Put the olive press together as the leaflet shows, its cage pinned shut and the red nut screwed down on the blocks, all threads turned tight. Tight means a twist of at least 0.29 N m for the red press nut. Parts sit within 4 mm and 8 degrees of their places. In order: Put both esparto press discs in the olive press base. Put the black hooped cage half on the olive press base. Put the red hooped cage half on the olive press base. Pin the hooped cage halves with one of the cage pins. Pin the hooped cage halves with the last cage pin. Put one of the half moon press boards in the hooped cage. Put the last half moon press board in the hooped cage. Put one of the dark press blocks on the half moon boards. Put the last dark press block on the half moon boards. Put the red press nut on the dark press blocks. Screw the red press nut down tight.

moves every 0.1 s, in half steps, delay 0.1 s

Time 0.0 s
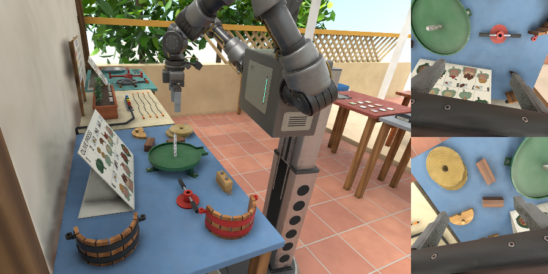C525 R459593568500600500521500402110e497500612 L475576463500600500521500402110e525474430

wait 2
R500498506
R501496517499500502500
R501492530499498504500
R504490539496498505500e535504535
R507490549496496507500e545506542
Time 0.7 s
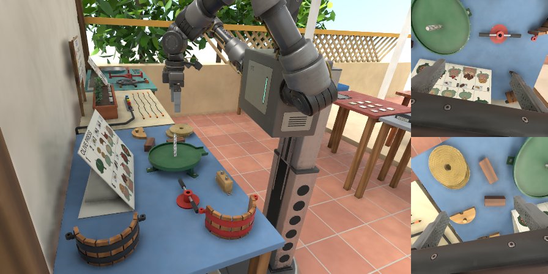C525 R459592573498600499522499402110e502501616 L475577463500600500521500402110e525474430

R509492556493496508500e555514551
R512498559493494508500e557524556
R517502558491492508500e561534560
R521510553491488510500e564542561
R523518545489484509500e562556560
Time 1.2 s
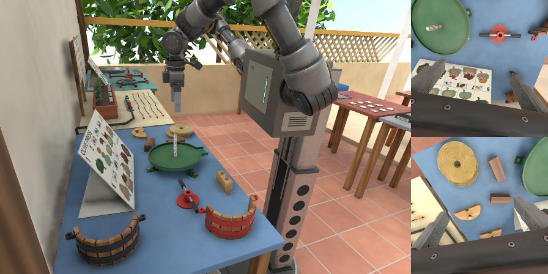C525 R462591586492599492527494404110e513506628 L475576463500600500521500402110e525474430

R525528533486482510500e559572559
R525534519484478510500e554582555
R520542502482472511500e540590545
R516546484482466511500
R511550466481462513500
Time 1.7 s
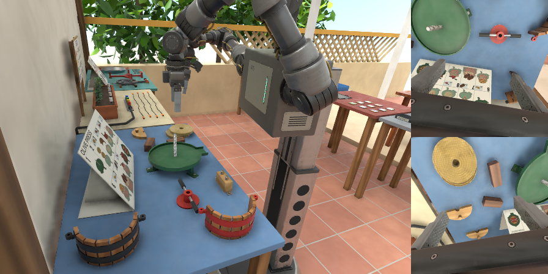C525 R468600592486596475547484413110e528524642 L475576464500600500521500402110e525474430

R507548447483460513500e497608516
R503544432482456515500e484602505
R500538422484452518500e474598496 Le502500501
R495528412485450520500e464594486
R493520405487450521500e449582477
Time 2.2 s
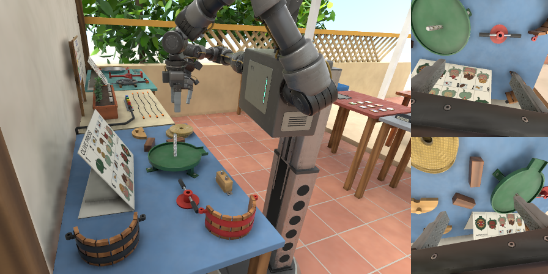C525 R469611574487588454581482444110e524556645 L475576464500600500521500402110e525474430

R493514405489450522500e444568471
R493508405491450522500e440558466
R495502412493454521500e440544464
R498498422494460519500e446532466
R499496432496464518500e452524467
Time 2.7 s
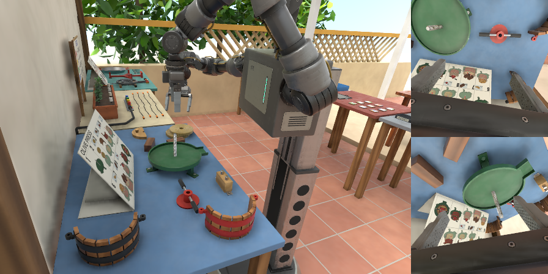C525 R467613553493583444598495480110e512568638 L475577463500600500521500402110e525474430

R500494443496468518500e461516472
R500492454498474514500e468512477
R500494466499480510500e473506481
R500496479500488506500
R501500492
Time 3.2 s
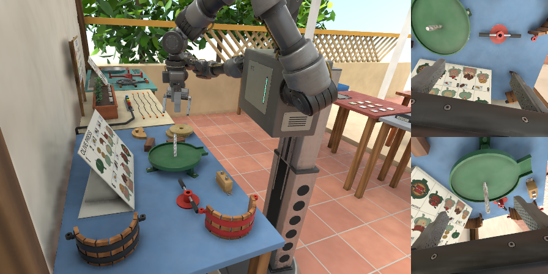C525 R467612541497581441600507505110e501572630 L475577463500600500521500402110e525474430

R501500496
hold
hold
hold
B497500496
B490500485
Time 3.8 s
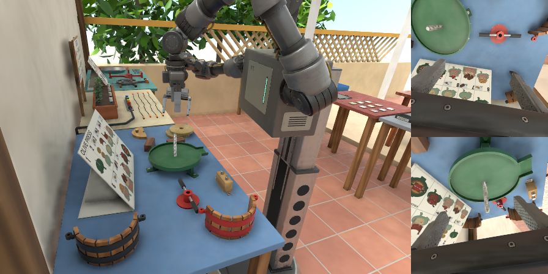C525 R467612540497581441600507505110e501572630 L475577463500600500521500402110e525474430

B481501470
R506496506 B472501455
R510496509 L510494507 B463502443
L509496506 B456503434
B452503425
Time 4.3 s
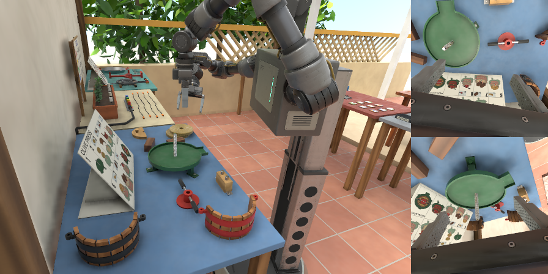C525 R492612562487581442599507488110e540572644 L487577485500600500504500400110e530474443

B451503424
B450504424
L498500498 B452503426
B457503434
L500500498 B464502445
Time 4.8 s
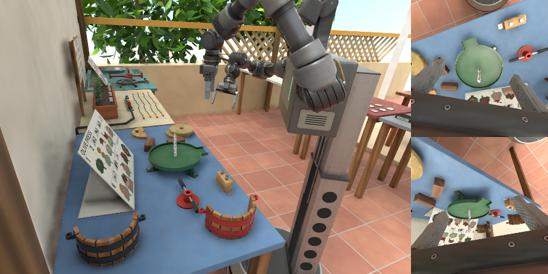C525 R533612584474581447593508465110e594572653 L510576511500600500481500402110e540474458

B471502456
L493502495 B480501472
L491502496 B490501486
R491502498 L493502495 B502500490
B516500479
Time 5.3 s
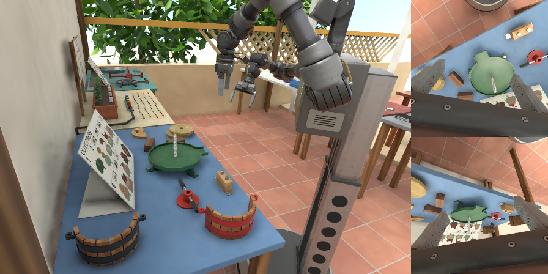C525 R555612591467580450589508454110e629572652 L523576520500600500469500405110e549474466

R494502501 L492504502 B528499460
L494504508 B539498444
L497502511 B547497433
B551497428
R501500504 B552497427
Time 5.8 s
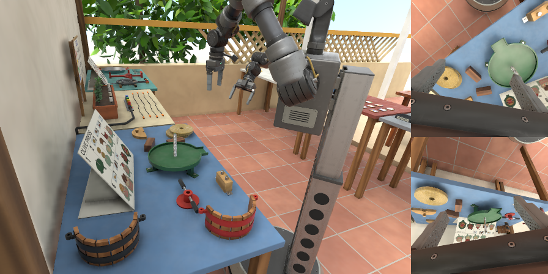C525 R556612609460581457580507440110e637572656 L512576545500600500454500411110e532474484

R502500499 B549497432
B543498440
B533499454
R502498499 B521499471
R501496494 B510500489
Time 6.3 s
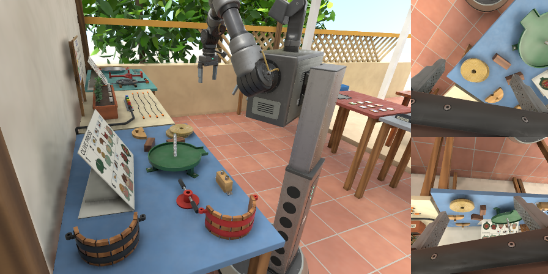C525 R561612632452581465566507425110e652572661 L506577578500600499437500422110e512474516

L502496489 B509500510
B518500530
R492500496 B531501546
R484506505499498498500 L484508505 B541502559
R483506507 B548503568
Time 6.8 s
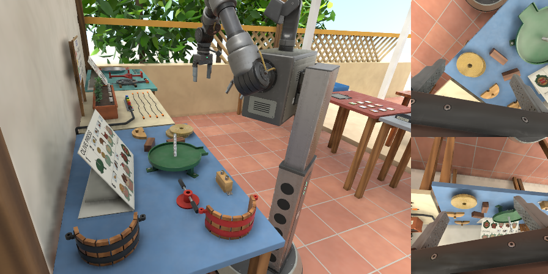C525 R540612634455580461573508433110e627572673 L491576574499600500445500416110e501474515

B552503571
B551503570
B547503566
B540502557
B531501543
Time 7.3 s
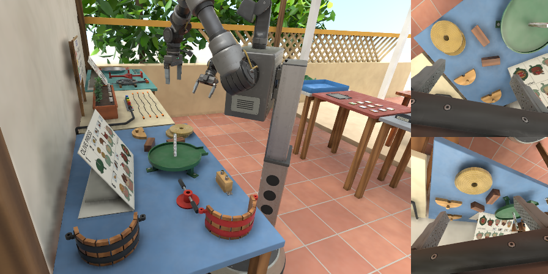C525 R494612631466581452587507451110e576572687 L460577562500600500465500406110e485474507

B520501527
R509498502
R513498502500502502500 L511496502
hold
R504498499
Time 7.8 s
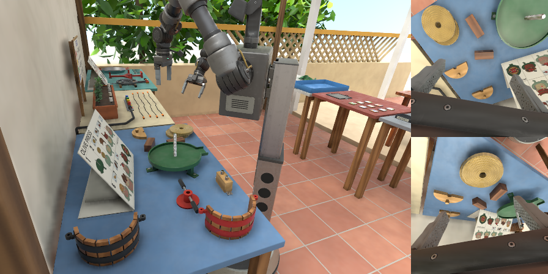C525 R483612628468581450589508456110e556572690 L452576557500600500471500404110e478474503

hold
hold
hold
hold
hold
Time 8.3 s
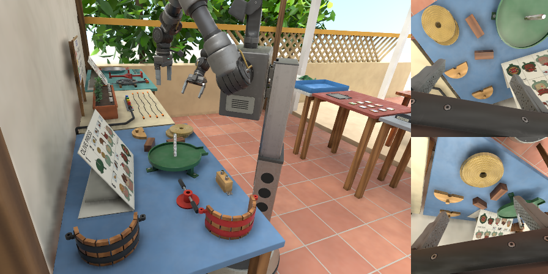C525 R482612628469581450589507456110e555572690 L451577557500600500471500404110e478474503

hold
R487522494511490494500e452500493 L501508504500478500500e480510494
R473548487524478485500e403496484 L501514506500456500500e468518494
R459568479535468481500e366480473 L502518508500442500500e469522498
R455578480541464482500e356460463 L502520508500436500500e465526497
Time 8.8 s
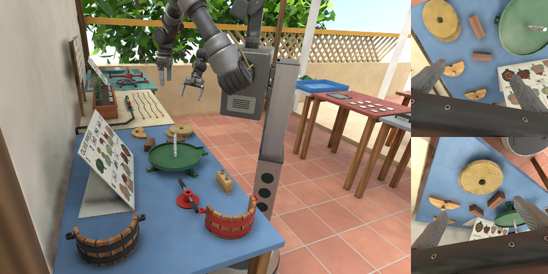C525 R479618627478587456594506466110e546572689 L453578558500600500490500400110e475476503

R458584484546462485500e358458451 L508520509500432500500e463528499
R461590487546464487500e363468437 L510518510500430502500
R465598489541468490500e381476434 L511520512500428502500
R467600490536474495500e402482436 L511522512500428500500
R476590494524482497500e431490448 L508522511500428500500
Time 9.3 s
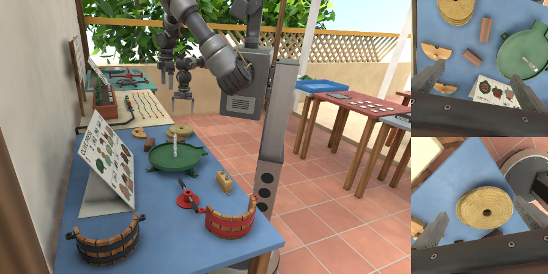C525 R468644623500599489600500499110e508563673 L454584561500600499555500416110e467483504

R487574496514490499500e456496464 L508520511500428500500
R498546498e480496483 L511520512500426500500
Re495502495 L511520512500428500500
L511520512500428502500
L508522511498428500500
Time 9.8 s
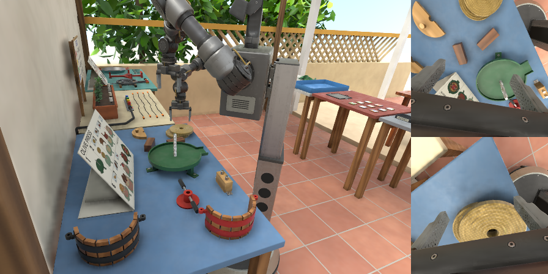C525 R466654622500600496600500504110e502563668 L457589564500600499594500465110e462489507

L508522511498426500500
L508522511500426500500
L508520511500428500500
L508520511500428500500
L508520511500428500500
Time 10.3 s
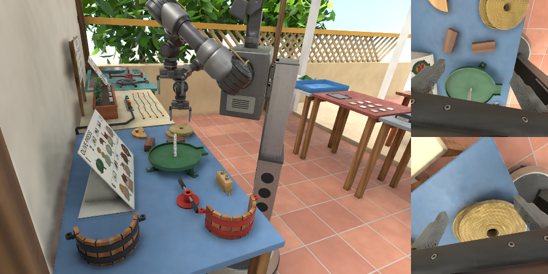C525 R466654622500600496600500504110e502563668 L458594566501600498597500523110e459495510

L511520512500426500500e488526513
L508522511500426500500e490524512
L509522513500428500500
R500500500 L508520511500428498500
L508520511500426498500
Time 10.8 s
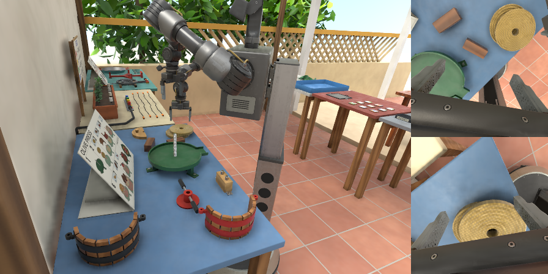C525 R466654622500600496600500504110e502563668 L461600570502600499559500581110e454504513

L508522511500428500500
L511522512500428500500
L511520512500428500500
L509520513500426498500
L508522511500426498500e492528510
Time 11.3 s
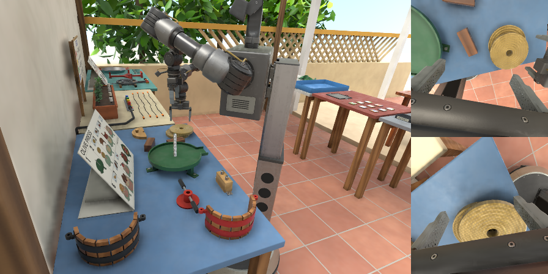C525 R466654622500600496600500504110e502563668 L463605573503600500499500600110e451512516

L506522511500426500500
L508522511500428500500
L509520513500428500500
L509520513500428500500e498520511
L508522511500426500500e500516512
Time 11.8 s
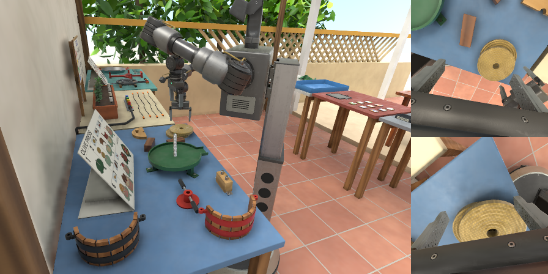C525 R466654622500600496600500504110e502563668 L465610576503600502444500583110e449518518

L508524511502426500500
L508526511502428500500
L508540511500428498500
L507556513500428498500
L506582511500434500500
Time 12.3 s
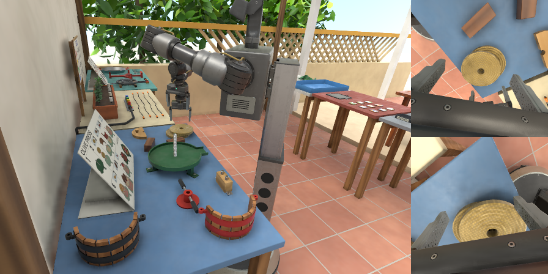C525 R466654622500600496600500504110e502563668 L467618578502600503405500532110e448525521

L506602509502448502500e496580519
L505616505502464500500
L503616504500478500500
L502602500500490500500
L500584500
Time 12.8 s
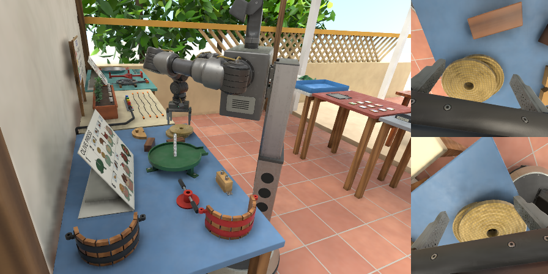C525 R466654622500600496600500504110e502563668 L468645580500600504400500497110e448547526

L500550500
hold
hold
hold
hold
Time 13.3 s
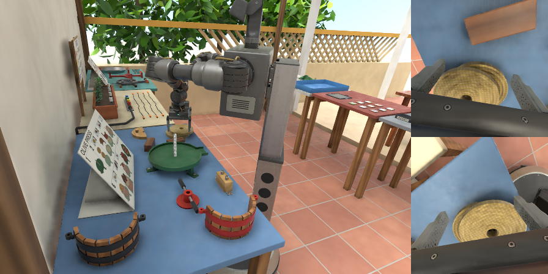C525 R466654622500600496600500504110e502563668 L468654580500600504400500497110e449556527

R500522500 L500522498500498500500
R498546500 L500546498
R500564500 L500562500
R498560498 L498560502
R501542485 L500544512
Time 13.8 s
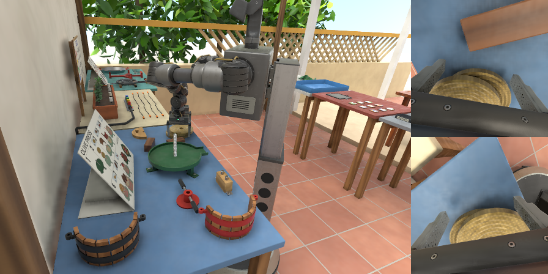C525 R466665622501600495600500504110e502570666 L467665580500600504400500496110e450564528

R502522477 L500522520e514526511
R500506482 L502506518e509514506
R500502492 Le505510503
hold
hold
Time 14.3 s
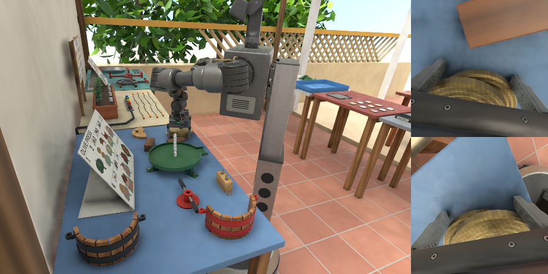C525 R466667619500600496600500504110e501572664 L467667583500600504400500496110e452568530

hold
R500500500500500500460 L500500500500500500460
R500500500500500500460 L500500500500500500460
R500500500500502500463 L500500500502502500460
L502500502502502500470
R502500498500500500500
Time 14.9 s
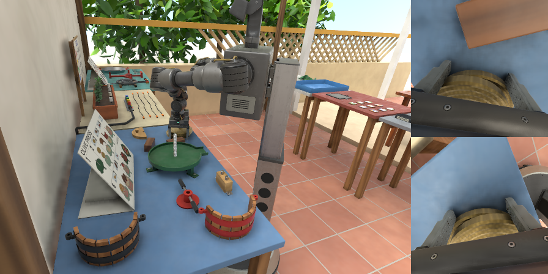C525 R466668619501600496600500504077e501573664 L467668583499600504400500496085e452568530

hold
hold
hold
R500500492 L502498508
R501500484496500501500 L501498514502500500500
R502488479 L499486516504500499500
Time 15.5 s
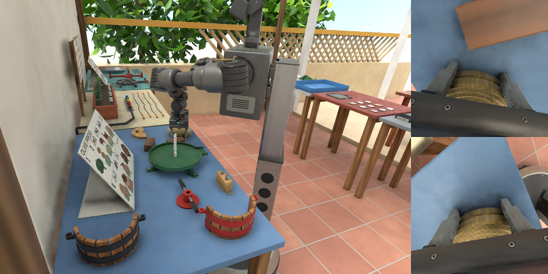C525 R466668620501600497600500503070e501573664 L467668583499600504400499496072e453568530

R501464475e492476500 L501464514
R504444456496504501500 L497442496506504499500
R508436429494510501500e469460480 L496434468506510499500
R512440404494514501500e459458467 L495438444506516499500
R511446392494516501500e447454449 L493446434506518499500
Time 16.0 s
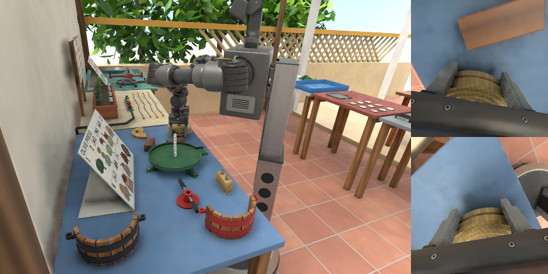C525 R468658614500600497600500497070e495564661 L467658577499600503400499502072e446559522

R513454389494518501500e446454441 L495454432505520497500
R512458387492520502500e446460433 L495458432506522497500
R512462387492520502500e449460428 L497460431506520497500e465462423
R512462386493520504500e450466420 L498462429506520497500e471464424
R511466392493518504500e459476425 L500464437506520497500e475466425
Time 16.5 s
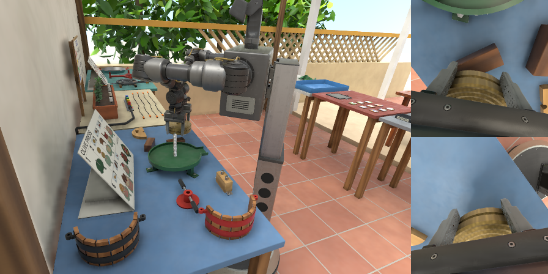C525 R471648591500600497598499480070e482553644 L464647555499600503402499519072e437549504

R508472405493514504500 L502472449505516495500e484476440
R503480432493510504500 L503480475505510495500
R498488460 L506490499
hold
hold
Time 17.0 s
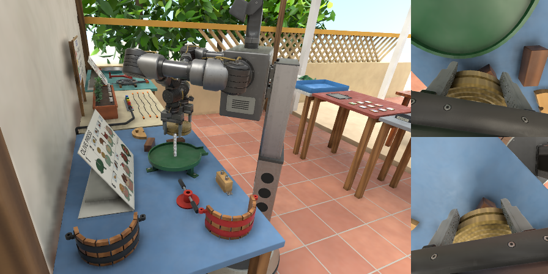C525 R474643578500600497595499470070e478552635 L463643542500600503404499529072e435545495

hold
L507496517
hold
B500500502
R494496481 B500500505
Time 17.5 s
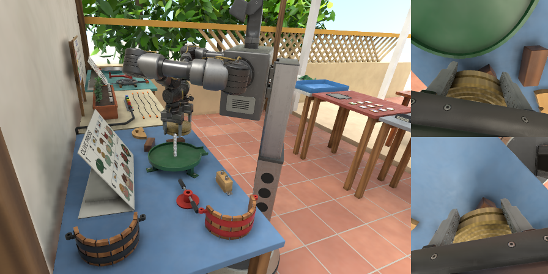C525 R473643578500600497596499470070e478552635 L463643542500600503404499529072e435545495

B500500508
B500500511
B499500513
B499500515
B499500517
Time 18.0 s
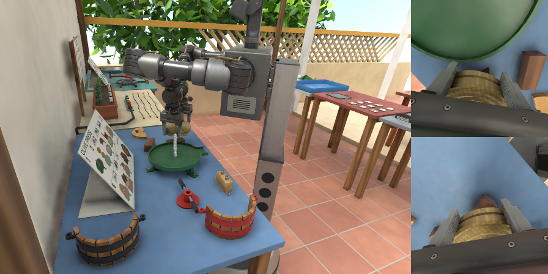C525 R472643575501600497596499473070e474552632 L463643539500600503403499526072e436545490

B500500518
B499500517
B499500517
B499500518
B499500518
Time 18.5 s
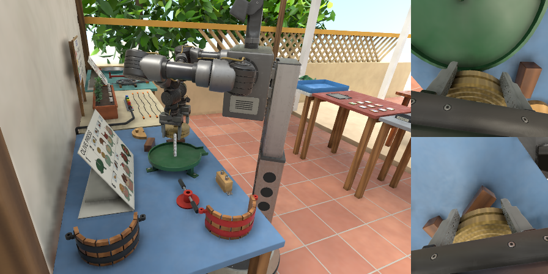C525 R470643570501600497598499479070e470552627 L462643533500600503402499520072e439545484

B499500515
B499500513
B500500512
B500500509
B500500506
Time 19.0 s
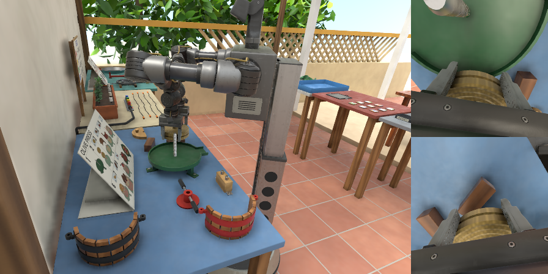C525 R468643564501600497599499485070e464552621 L463643527500600503401499514072e442545476

B499500503
hold
hold
B500500501
hold
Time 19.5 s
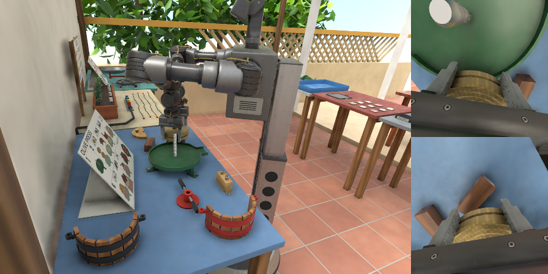C525 R468643563501600497599499485070e464552621 L463643527499600503401499514072e443545475

hold
hold
hold
R499470478 L505472520
R499444476e500432488 L505444518
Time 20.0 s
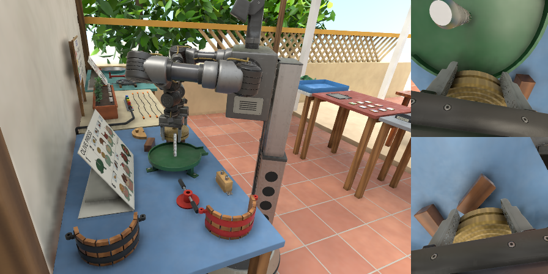C525 R468643563501600497599499486070e463552621 L463643526500600503401499513072e443545475

R499420470 L504420512508502498500
R501410464 L508412504
R502408450494502504500 L508410490506502498500
R504414436e506420456 L507416478
R507430418494504502500e506422436 L508430460506504496500
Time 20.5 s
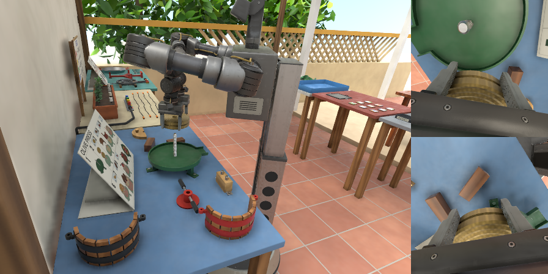C525 R469624559500600498599499484070e464534618 L464624522499600503401499515072e444531470

R508446404492504502500e505440424 L510448446508506496500
R510468390492506502500e501470412 L511468434508506496500
R510486386 L513488427506506496500
R510504388492506504500 L513506429506506496500
R510514392492506504500 L511514434506506496500e521516411
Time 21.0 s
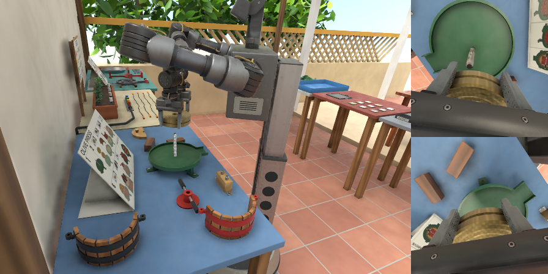C525 R472616537501600498598499480070e465523594 L465616500499600503402499519072e449524444

R508518406 L512518448506506496500
R505514424492504504500 L511516466
R502508448 L510510490
L506502510
hold
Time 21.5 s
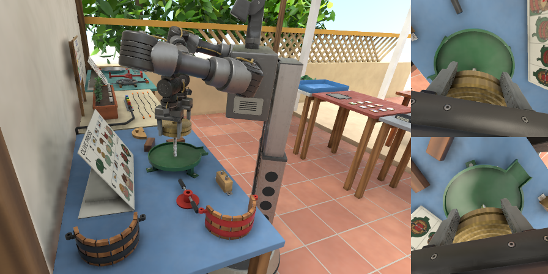C525 R474620524501600498597498478070e465527582 L466619488500600503402499522072e453527432

hold
hold
hold
R495512478 L505514520
R495528480 L505530522
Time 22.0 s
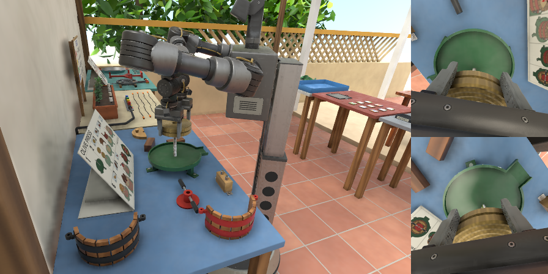C525 R474620525501600497597499478070e465528582 L466620489500600503402499522072e452528433

R495540482 L505542522
R495544480 L503548522
R495554480 L505558520
R497564478 L505566520
R497570478e497548482 L505572520
